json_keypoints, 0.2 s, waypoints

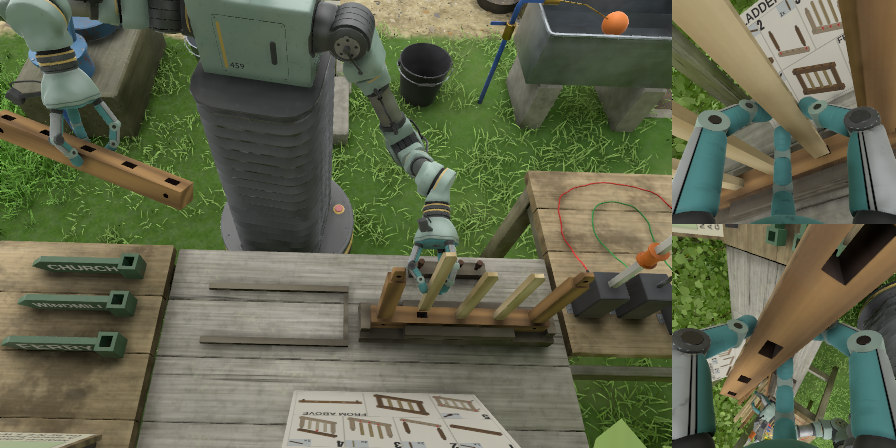R 462 -208 1170, 46 20 -87, -89 19 -42, 44, tips 0 -36 147, 23 14 145, -22 14 145. L 518 490 957, 96 12 -27, 12 -99 0, 25, tips 0 24 147, 14 -11 144, -16 -11 145. Base. Camera 930 322 1849, -51 -7 -86, -18 98 3
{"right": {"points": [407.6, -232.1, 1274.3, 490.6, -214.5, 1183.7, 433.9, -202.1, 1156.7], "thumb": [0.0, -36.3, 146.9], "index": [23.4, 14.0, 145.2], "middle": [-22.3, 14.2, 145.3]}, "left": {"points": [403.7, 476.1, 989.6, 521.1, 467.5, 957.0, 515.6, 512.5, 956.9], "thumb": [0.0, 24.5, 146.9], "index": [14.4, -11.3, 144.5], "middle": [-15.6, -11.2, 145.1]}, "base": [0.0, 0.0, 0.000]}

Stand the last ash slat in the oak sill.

{"right": {"points": [406.6, -232.2, 1275.5, 483.2, -213.1, 1181.9, 440.0, -203.6, 1161.2], "thumb": [0.0, -18.7, 141.3], "index": [21.1, 2.5, 142.2], "middle": [-21.2, 2.2, 142.4]}, "left": {"points": [412.9, 479.0, 986.1, 529.4, 477.9, 953.5, 525.6, 508.3, 953.5], "thumb": [0.0, 15.6, 143.8], "index": [11.9, -6.8, 142.6], "middle": [-12.3, -6.9, 143.2]}, "base": [-0.1, 0.2, 0.000]}
